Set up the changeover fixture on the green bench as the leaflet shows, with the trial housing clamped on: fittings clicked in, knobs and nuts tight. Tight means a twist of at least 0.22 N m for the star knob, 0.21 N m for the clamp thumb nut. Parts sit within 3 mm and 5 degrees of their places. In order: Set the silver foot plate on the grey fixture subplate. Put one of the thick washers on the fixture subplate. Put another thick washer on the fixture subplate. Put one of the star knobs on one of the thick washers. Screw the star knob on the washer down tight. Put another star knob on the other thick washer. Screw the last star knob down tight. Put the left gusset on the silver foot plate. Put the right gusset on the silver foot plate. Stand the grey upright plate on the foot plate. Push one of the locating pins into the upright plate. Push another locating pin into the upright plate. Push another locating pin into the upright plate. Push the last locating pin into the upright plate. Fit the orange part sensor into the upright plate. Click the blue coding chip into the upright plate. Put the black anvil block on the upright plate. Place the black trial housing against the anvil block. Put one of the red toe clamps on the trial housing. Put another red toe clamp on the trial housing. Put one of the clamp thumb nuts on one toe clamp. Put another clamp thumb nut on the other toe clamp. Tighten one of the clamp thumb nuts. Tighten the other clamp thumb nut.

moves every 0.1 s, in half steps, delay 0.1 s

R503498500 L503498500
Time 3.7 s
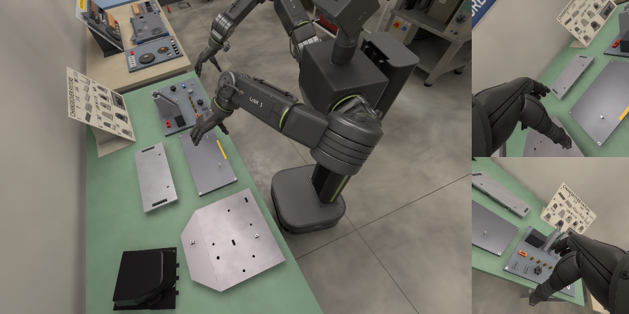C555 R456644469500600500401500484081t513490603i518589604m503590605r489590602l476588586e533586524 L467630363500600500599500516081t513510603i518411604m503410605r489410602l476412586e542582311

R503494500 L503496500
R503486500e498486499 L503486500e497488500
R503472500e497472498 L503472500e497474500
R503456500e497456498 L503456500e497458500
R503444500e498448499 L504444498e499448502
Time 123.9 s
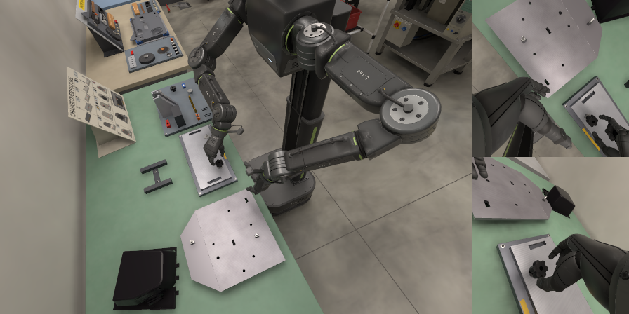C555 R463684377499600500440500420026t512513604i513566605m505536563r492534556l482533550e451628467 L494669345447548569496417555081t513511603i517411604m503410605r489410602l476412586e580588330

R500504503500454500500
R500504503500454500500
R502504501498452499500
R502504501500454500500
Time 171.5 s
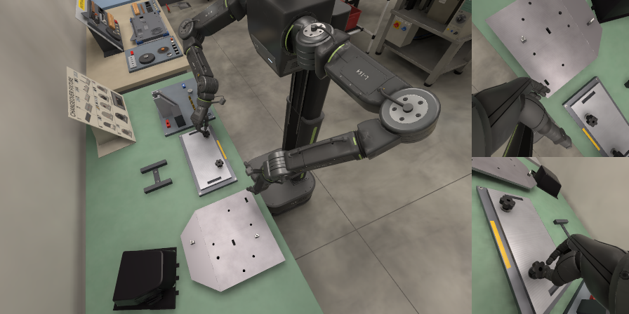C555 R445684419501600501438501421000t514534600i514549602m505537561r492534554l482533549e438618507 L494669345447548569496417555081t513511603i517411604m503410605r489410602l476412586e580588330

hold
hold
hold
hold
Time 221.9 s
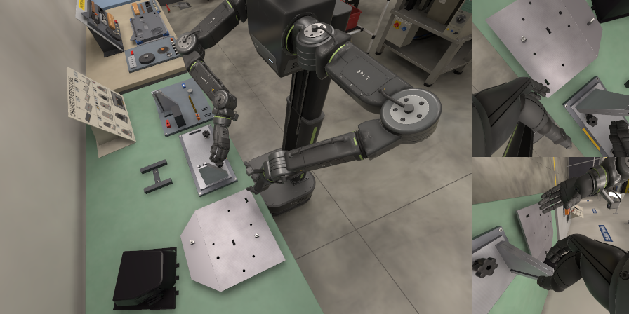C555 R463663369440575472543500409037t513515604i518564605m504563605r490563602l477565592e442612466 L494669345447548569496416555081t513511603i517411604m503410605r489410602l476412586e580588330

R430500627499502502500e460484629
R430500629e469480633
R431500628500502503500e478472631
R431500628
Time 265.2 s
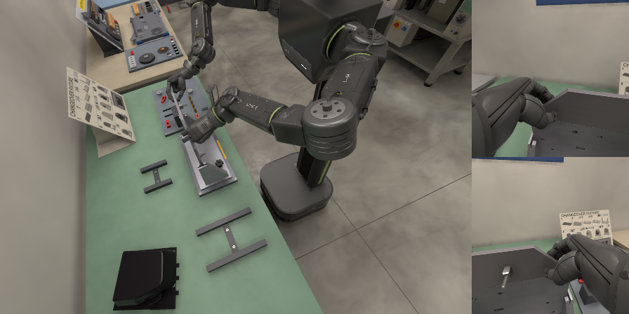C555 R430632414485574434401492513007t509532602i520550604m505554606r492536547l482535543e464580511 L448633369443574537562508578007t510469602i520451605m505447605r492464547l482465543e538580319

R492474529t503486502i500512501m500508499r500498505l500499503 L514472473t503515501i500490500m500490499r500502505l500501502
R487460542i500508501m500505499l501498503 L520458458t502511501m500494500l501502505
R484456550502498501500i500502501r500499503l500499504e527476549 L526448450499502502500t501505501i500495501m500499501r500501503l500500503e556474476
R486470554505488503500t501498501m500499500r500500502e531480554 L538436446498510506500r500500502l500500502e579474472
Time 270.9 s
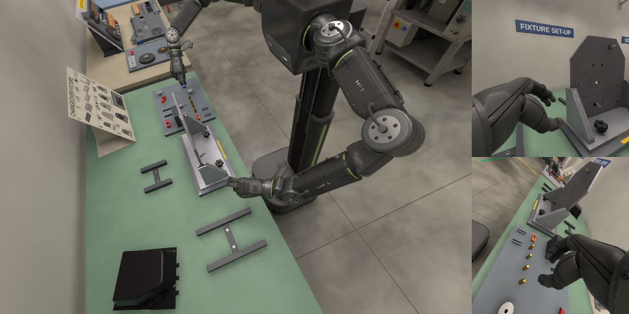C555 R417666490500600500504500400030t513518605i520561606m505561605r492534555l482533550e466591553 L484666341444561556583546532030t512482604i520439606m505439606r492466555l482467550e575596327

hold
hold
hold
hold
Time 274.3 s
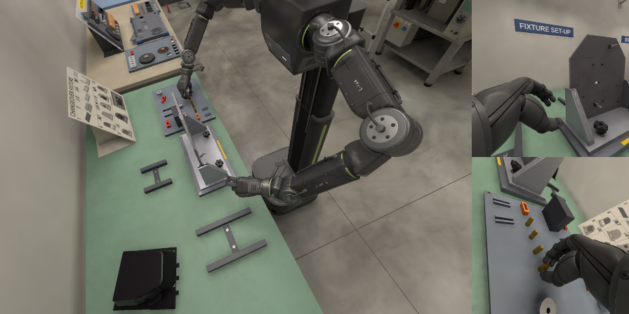C555 R415694493500600500454500411012t513526604i520550605m505552605r492534555l482533550e465600551 L482666342445561556583546531030t512482604i520439606m505439606r492466555l482467550e574596326

Rt500503500i500495500m500496500
Rt500499500i499501500m500496500
Rm500495500
Rm500497500
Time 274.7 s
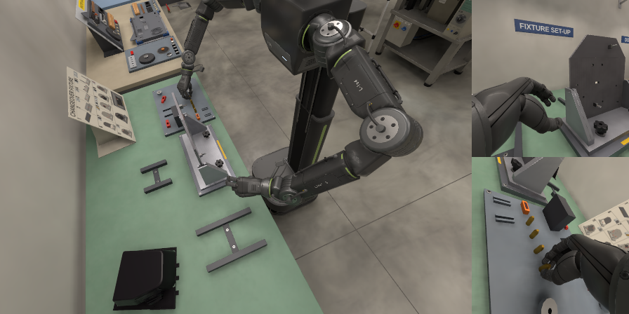C555 R415694493500600500453500411007t513528604i520547606m505547605r492534555l482533550e465601550 L482666342444561556583546531030t512482604i520439606m505439606r492466555l482467550e574596326

Rt501506499i500495499m500500499
R502490501t500508498i500494499m500499498r500500498l501500498
R502476501
R502458501t501507498i499495498m500497499r500500497
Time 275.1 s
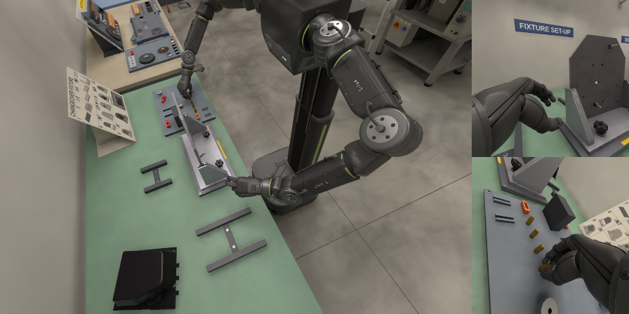C555 R415694493500600500454500411006t513528604i520547606m505546605r492534555l482533550e465600550 L482666342445561556583546531030t512482604i520439606m505439606r492466555l482467550e574596326

R502440501t502508498i498494498l500500498
R509432491501496506500r500500498
R523432475504488512500t502509498i498494498r500500498l501500498e517468522
R536446457508482520500t502510497i498492497m499497498r500500498l501501498e512484514
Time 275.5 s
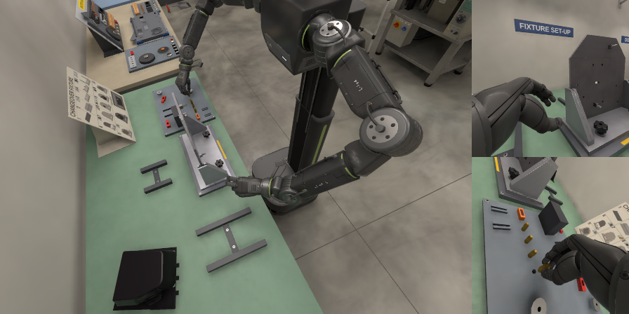C555 R415686493499600501454500411005t512529604i520547606m506545604r492534552l482533547e467596553 L482666342444561556583546531030t512482604i520439606m505439606r492466555l482467550e574596326

R546464442512476528500t502511496r500500498e509496509
R551480435513472534500r500500498l500500498e505510503
R551486431513470536500t503511496i498491496r500500498l500500498
R553490429513470536500r500501498
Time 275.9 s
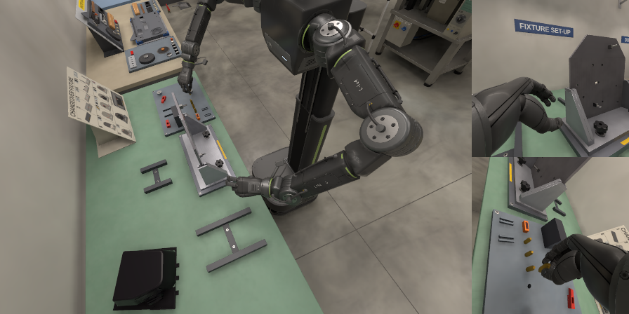C555 R421679485485599506465500406004t512530604i520547606m505544604r492534550l483534545e469594555 L482666342444561556583546531030t512482604i520439606m505439606r492466555l482467550e574596326

R553490429513472536500i498490496
R551490431512472538500l500501499
R551488431512470538500r500501499
R551488431512470538500
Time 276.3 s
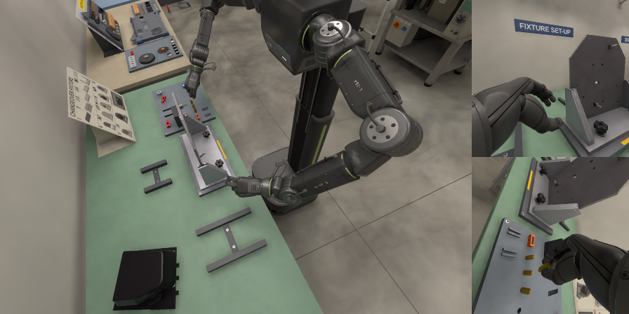C555 R429678473463593509481502402003t512530604i520547606m505544604r492535548l482534543e468599554 L482666342444561556583546531030t512482604i520439606m505439606r492466555l482467550e574596326

R553490432513470536500
R552490434513472536500m500499500r499501499
R552490434513472536500e469532451
R552490434513470536500
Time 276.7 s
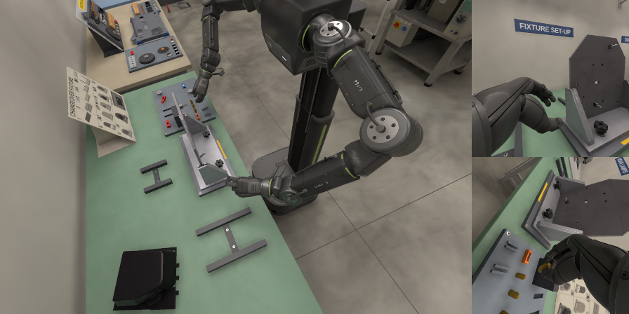C555 R437676461443582508497508400003t512530604i520547606m505544603r492535547l482535543e464604548 L482666342444561556583546531030t512482604i520439606m505439606r492466555l482467550e574596326

R552492434513470536500
R552492434513470536500
R552492434513472536500
R551492435513472536500i497489496
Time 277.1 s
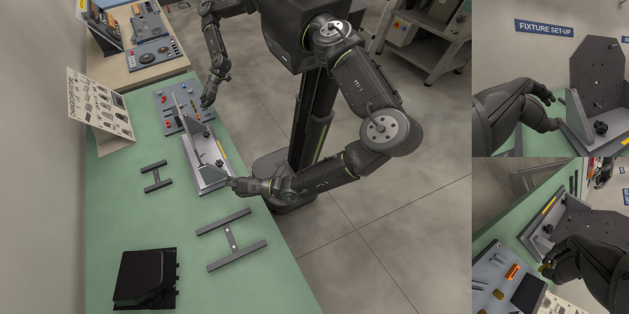C555 R444674450426568503511517402003t512530604i520547606m505544604r491536547l482535543e459610539 L482666342444561556583546532030t512482604i520439606m505439606r492466555l482467550e574596326

R548494439513472536500e476534424
R542494441513470536500
R534494446515470535500
R523494450515470535500
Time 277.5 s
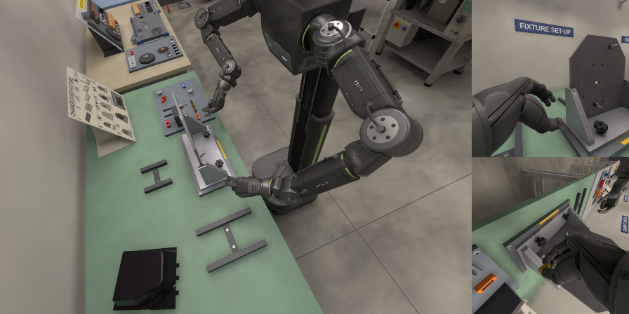C555 R452672439414551494522528407003t512530604i520547606m505544604r491536547l482535543e455617526 L482666342444561556583546532030t512482604i520439606m505439606r492466555l482467550e574596326

R512496455515470535500
R502498462513472536500
R493498465513472536500i498488495m501500501
R488498469513472536500
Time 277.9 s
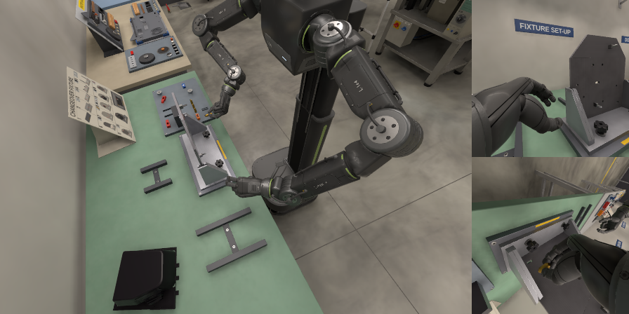C555 R454671430407533483531541414003t512530604i520547606m505544604r491536547l482535543e453619517 L482666342444561556583546532030t512482604i520439606m505439606r492466555l482467550e574596326

R483498468515470535500
R479498471515470535500e485478470
R476498471515472535500
R468496470512476531500
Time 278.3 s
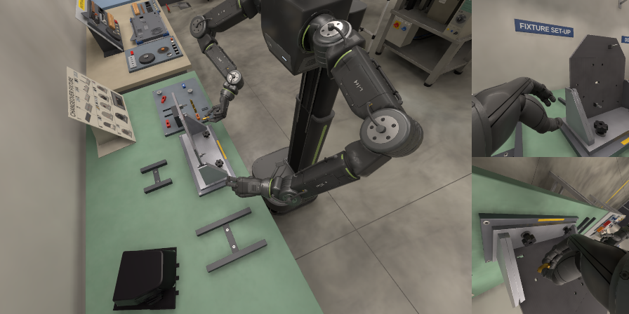C555 R451671424406516469534554424003t512530604i520547606m506545605r491536547l482535543e451617512 L482666342444561556583546532030t512482604i520439606m505439606r492466555l482467550e574596326

R453498469508482523500
R443498469505488513500
R444498475
R456498483
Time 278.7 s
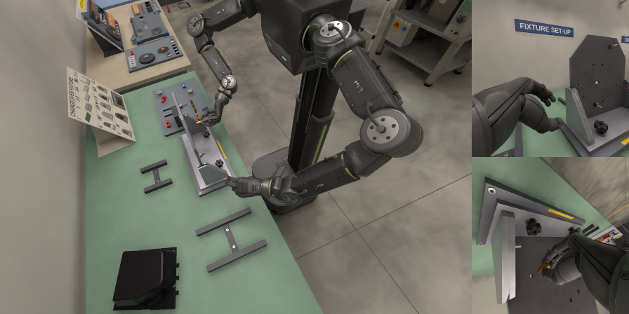C555 R444670418409504459534564431003t512530604i520547606m506545605r491536547l482535543e449614508 L483666342444561556583546532030t512482604i520439606m505439606r492466555l482467550e574596326

Rt504511497m500499499
hold
R499498502
hold
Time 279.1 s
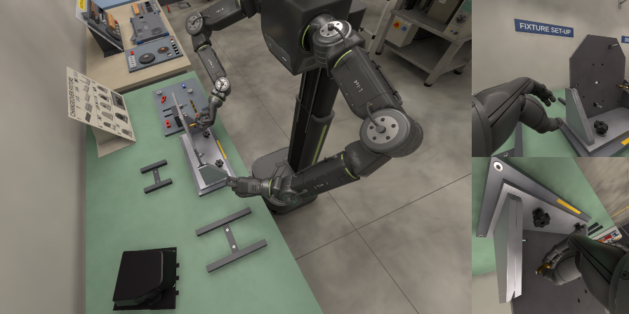C555 R439670415409503458534565432003t513530604i520547606m505544604r491536547l482535543e448612507 L482666342444561556583546532030t512482604i520439606m505439606r492466555l482467550e574596326

hold
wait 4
R501498506
hold
hold
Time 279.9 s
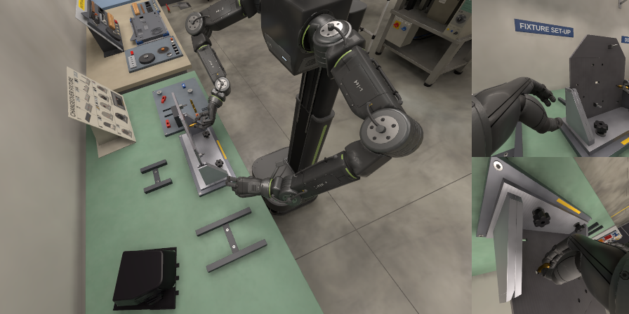C555 R439670416409503458534564432003t513530604i520547606m506544604r491536547l482535543e448612507 L482666342444561556583546532030t512482604i520439606m505439606r492466555l482467550e574596326

hold
hold
R500498500501502498500
R498496499500506497500
R495496497
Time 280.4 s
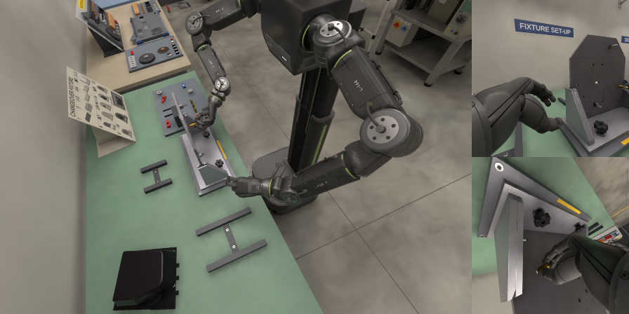C555 R439670416409504458534565432003t513530604i520547606m506544604r491536547l482535543e448612508 L482666342444561556583546532030t512482604i520439606m505439606r492466555l482467550e574596326

R492496497
R492498497
R491498499500500500500
hold
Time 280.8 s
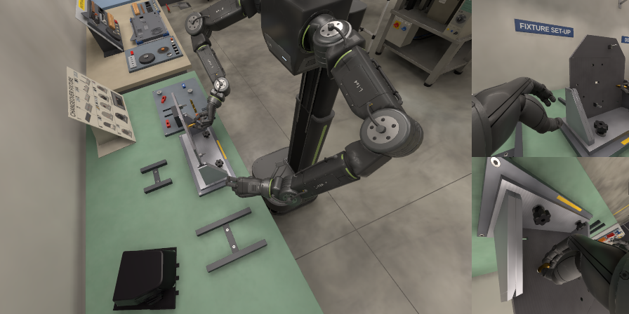C555 R437670415408505460533564431003t513530604i520547606m505544604r491536547l482535543e448612506 L483666342444561556583546532030t512482604i520439606m505439606r492466555l482467550e574596326

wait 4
R499498502500500500500
hold
Rt505511496m500500501
hold
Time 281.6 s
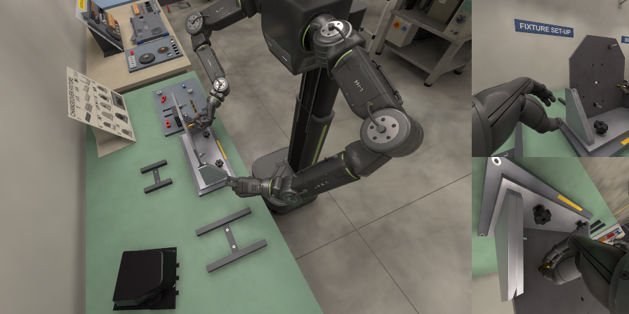C555 R437669415408505460534564431003t513530604i520547606m505544605r491536547l482535543e448612506 L483666342444561556583546532030t512482604i520439606m505439606r492466555l482467550e574596326

hold
R502498504e498494496
R507500505
R508500506500504500500
R507502505499506502500t503507498i498491496m500500499
R500500503499506502500
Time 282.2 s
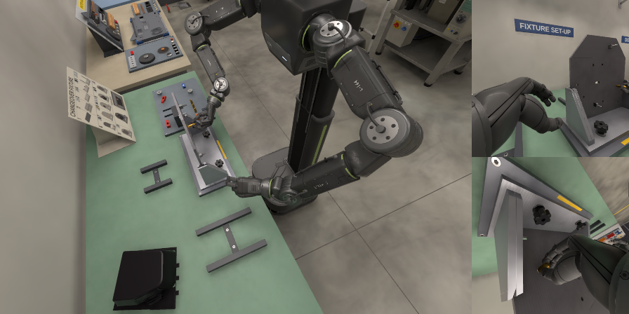C555 R437670415408505460533564431004t514530604i521547606m505545605r491536547l482535543e448611506 L482666342444561556583546532030t512482604i520439606m505439606r492466555l482467550e574596326

R494500501
R493498500i497491497
R491498499
hold
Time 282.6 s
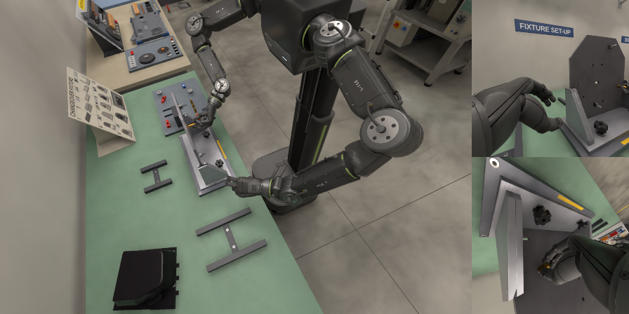C555 R437670415407504463531564430004t514529604i521547606m505545604r491536547l482535543e448612505 L483666342444561556583546532030t512482604i520439606m505439606r492466555l482467550e574596326

Rt503509497i498489496
Rt503510497
Rt503511496i497488495m500499500
hold
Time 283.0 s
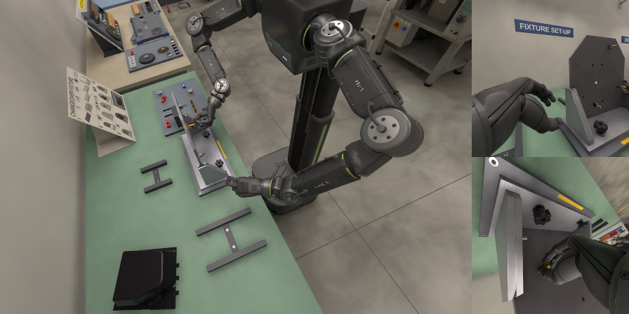C555 R437670415407504463531564430004t514530604i521547606m505545604r491536547l482535543e448612505 L483666342444561556583546532030t512482604i520439606m505439606r492466555l482467550e574596326

hold
Rt503510497i497489495
hold
hold
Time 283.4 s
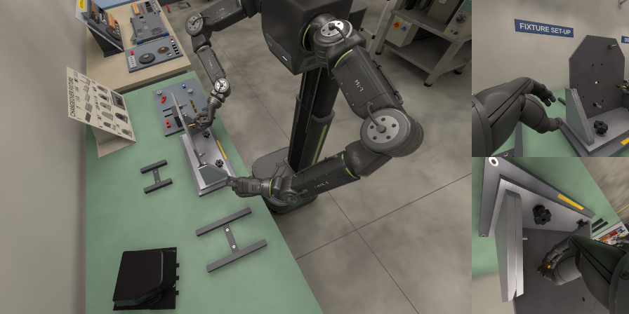C555 R437670415407504463531564430003t514530604i520547606m505544604r491536547l482535543e448612505 L483666342444561556583546532030t512482604i520439606m505439606r492466555l482467550e574596326

R496498502
R499498502
hold
R498498499
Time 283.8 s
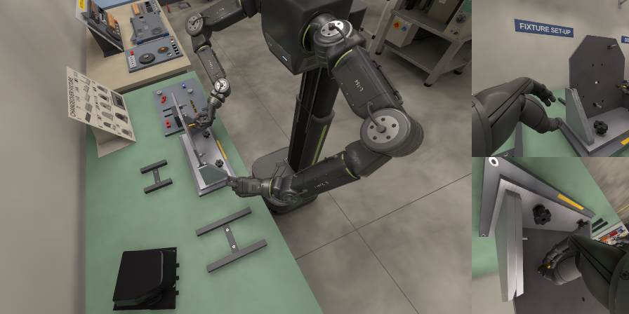C555 R437670415407504463531564430004t514530604i520548606m505544604r491536547l482535543e448612505 L483666342444561556583546532030t512482604i520439606m505439606r492466555l482467550e574596326

R496496499
R494496498t501511496i498488495m500501500
hold
hold
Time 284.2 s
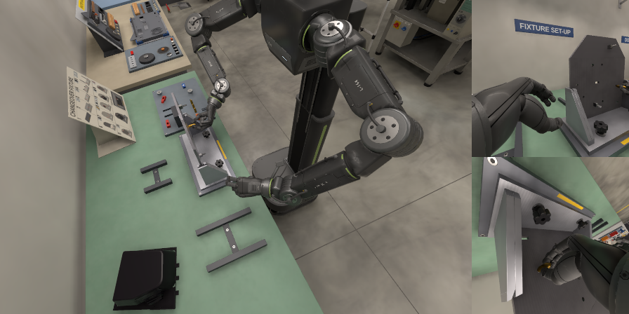C555 R437670414407504463531564430004t514530604i520547606m505544604r491536547l482535543e448612505 L483666342444561556583546532030t512482604i520439606m505439606r492466555l482467550e574596326

Rt502509498m500499500
hold
hold
hold
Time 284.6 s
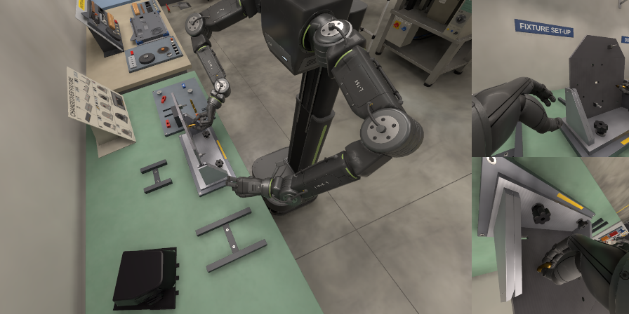C555 R437670414407504463531564430003t513530604i521547605m505545605r491536547l482535543e448612505 L483666342444561556583546532030t512482604i520439606m505439606r492466555l482467550e574596326

hold
R498498503
R501498506
R504500505
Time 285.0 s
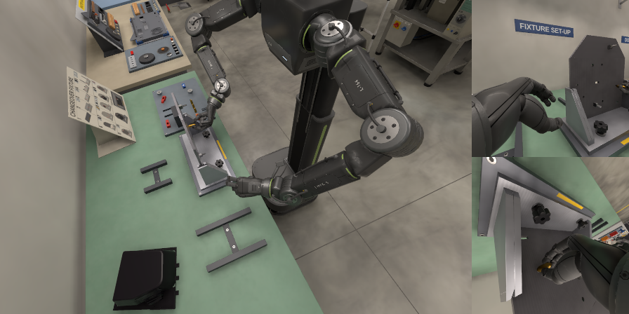C555 R437669414407504463531564430003t513530604i521547605m505545605r491536547l482535543e448612505 L483666342444561556583546532030t512482604i520439606m505439606r492466555l482467550e574596326

R505500503t503510496
hold
R506498502t502507498i497492497
hold
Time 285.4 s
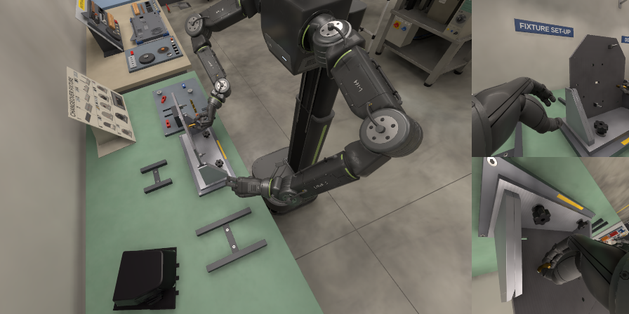C555 R437670414407504463531564430004t513530604i521547605m505545605r491536547l482535543e448613505 L482666342445561556583546532030t512482604i520439606m505439606r492466555l482467550e574596326

R503498502
Rm500501500
hold
hold
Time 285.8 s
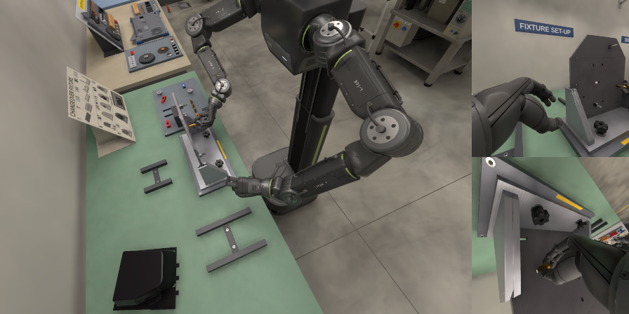C555 R438670414407504463531564430004t513529604i519547605m505545605r491536547l482535543e448613505 L483666342444561556583546532030t512482604i520439606m505439606r492466555l482467550e574596326

R500498503t502509497i499490496
R499498502m500499500
R497498500
R497498500
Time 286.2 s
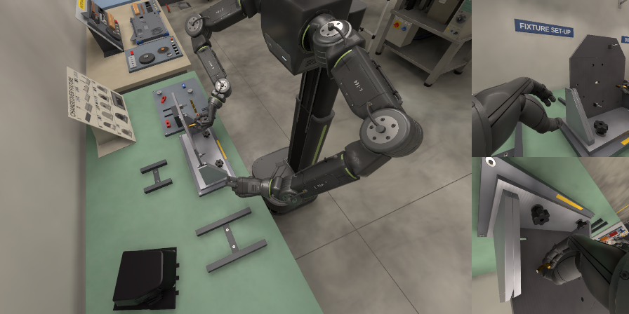C555 R438670414407504463531564430004t513529604i520547605m505546605r491536547l482535543e448613505 L482666342444561556583546532030t512482604i520439606m505439606r492466555l482467550e574596326

R497498500t502507498i497492497
R494498501
hold
Rt503508498i498491497
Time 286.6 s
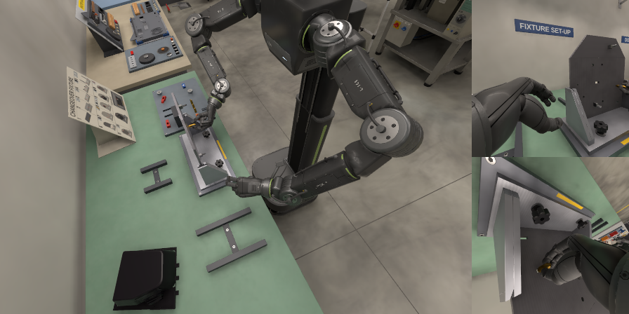C555 R437669414407504463531564430004t513529604i520547605m505545605r491536547l482535543e448612505 L483666342444561556583546532030t512482604i520439606m505439606r492466555l482467550e574596326

Rt503509497i498490496m500499499
Rt503511496m500498499
Ri498489496
hold
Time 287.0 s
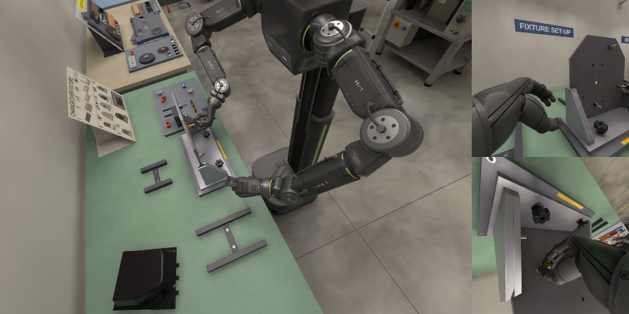C555 R437669414407504463531564430004t513529604i519547605m505545604r491536547l482535543e448612505 L483666342444561556583546532030t512482604i520439606m505439606r492466555l482467550e574596326

hold
R496500502t503515494i498487494m500497498
R492500501t503517494m500496498
R489498502i497486494
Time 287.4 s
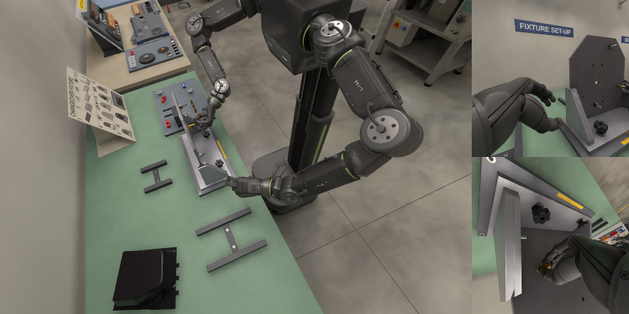C555 R437669414407504463531564430004t513530604i520547606m505544604r491536547l482535543e448612505 L483666342444561556583546532030t512482604i520439606m505439606r492466555l482467550e574596326

R486498500
R482498497
R476500495
R475500494
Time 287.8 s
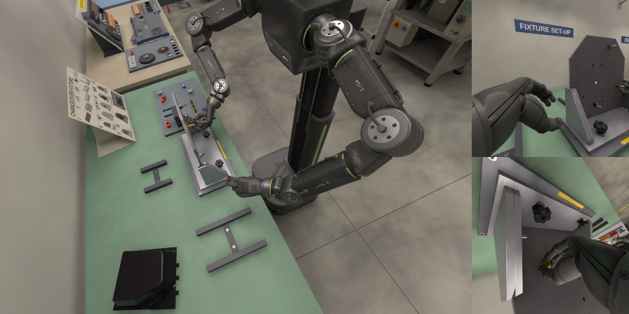C555 R436669414407504463531564430003t513530604i521546605m506544604r491536547l482535543e448612505 L483666342444561556583546532030t512482604i520439606m505439606r492466555l482467550e574596326

R475500494
hold
hold
R490498500t503517494i496486494m500498500
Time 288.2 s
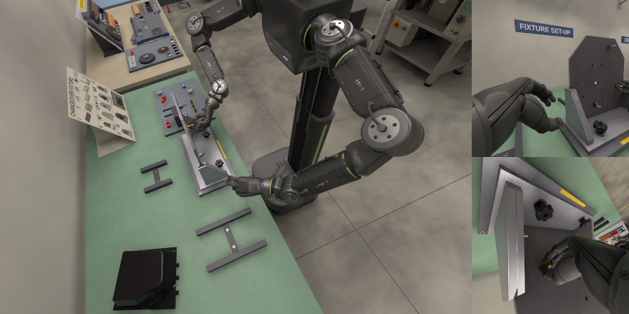C555 R435669413407504463531564430002t513530604i521546605m505544604r491536547l482535543e448612504 L483666342444561556583546531030t512482604i520439606m505439606r492466555l482467550e574596326

R496498502
R502500504
R508500506e498498499
Ri496485493
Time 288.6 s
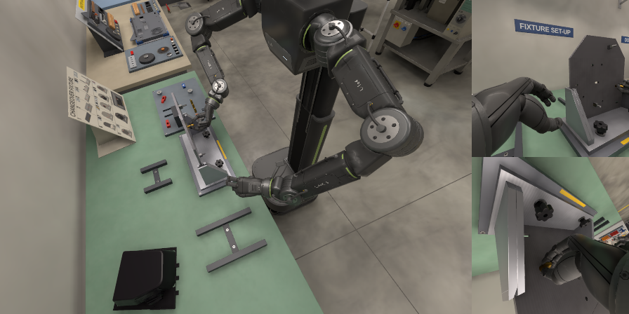C555 R435669413407504463531564430002t513530604i521546606m505544604r491536547l482535543e448612505 L483666342444561556583546532030t512482604i520439606m505439606r492466555l482467550e574596326

hold
hold
Rt502517493i495491497m499494496
hold
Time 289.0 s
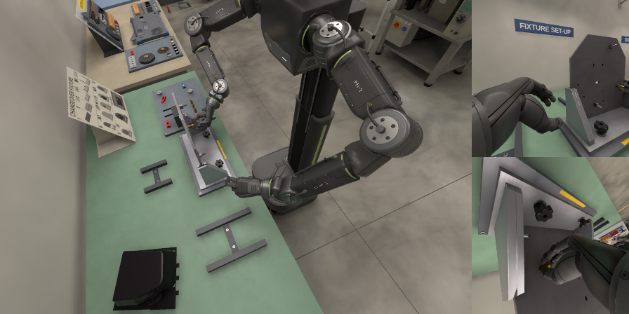C555 R435669414407504463531564430001t513531604i523544605m506544605r491536547l482535543e448612504 L482666342444561556583546532030t512482604i520439606m505439606r492466555l482467550e574596326

hold
hold
R499498502
R493496500
